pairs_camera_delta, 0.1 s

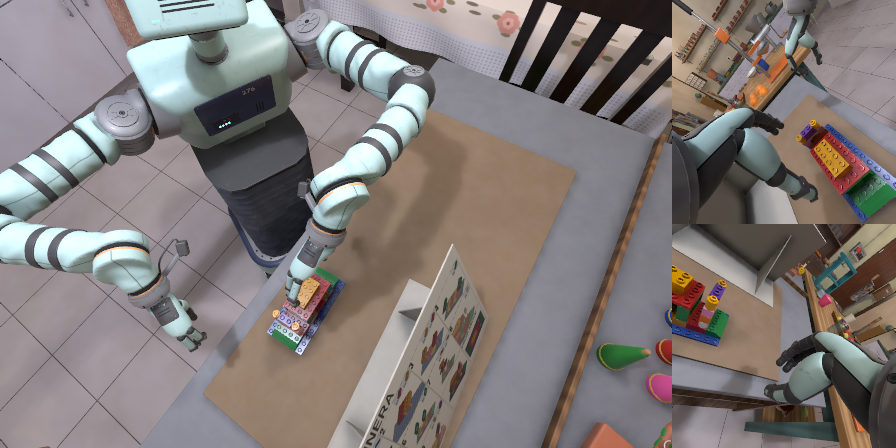R -271 199 666, 6 43 90, 48 77 -41, 29, tips 12 18 105, 18 59 105, 4 60 105. L -51 101 642, 4 48 88, 56 -74 37, 81, tips 13 10 103, 18 -89 104, 3 -89 105. Base. Camera 819, -6 -44 -90

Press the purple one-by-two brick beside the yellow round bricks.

R: position x=+0 y=+0 z=+0 rotation rx=+0.0 ry=+0.0 rz=+0.0 grip=+1 thumb thumb_x=+0 thumb_y=+0 thumb_z=+0 index index_x=+0 index_y=+0 index_z=+0 middle middle_x=+0 middle_y=+0 middle_z=+0 | L: position x=+12 y=-15 z=-5 rotation rx=+0.4 ry=+0.0 rz=+0.1 thumb thumb_x=+0 thumb_y=+1 thumb_z=+0 index index_x=+0 index_y=+0 index_z=+0 middle middle_x=+0 middle_y=+0 middle_z=+0 | base forward=+0 left=+0 turn_left=+0.0
